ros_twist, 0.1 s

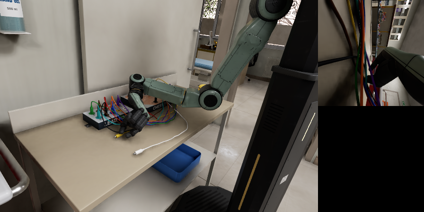R 213 491 25, -30 77 -57, -95 -29 11, 5, tips 16 40 148, 21 75 150, 8 53 89, -13 49 80. Base. Camera -378 748 424, 76 -51 -40, -52 -85 9

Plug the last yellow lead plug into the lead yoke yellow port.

twist: {linear: {x: -0.001, y: 0.018, z: -0.037}, angular: {x: 0.00, y: 0.00, z: 0.00}}
gripper: {position: 0.008}
thumb: {thumb_x: 0.014, thumb_y: 0.004, thumb_z: 0.001}
index: {index_x: 0.000, index_y: 0.000, index_z: 0.000}
middle: {middle_x: 0.000, middle_y: 0.000, middle_z: 0.000}
ring: {ring_x: 0.000, ring_y: 0.000, ring_z: 0.000}
cmd_vel: {linear: {x: 0.000, y: 0.000}, angular: {z: 0.00}}
